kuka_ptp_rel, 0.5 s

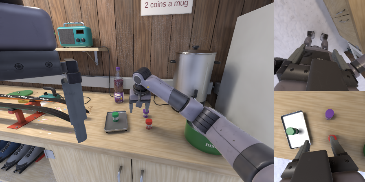R joints 75 42 -49 79 -127 104 -130, 583 -364 118, 33 -16 -93, -47 -88 -1, 70. L joints 144 8 -92 86 -36 98 -99, 279 -7 324, 0 0 -100, 0 -100 0, 94. Torso joints 354. Camera 136 -52 419, 78 -52 -34, -56 -83 0

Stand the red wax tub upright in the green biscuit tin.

R: PTP_REL {A1 -6.77, A2 8.99, A3 2.09, A4 9.60, A5 3.95, A6 -0.58, A7 3.38}
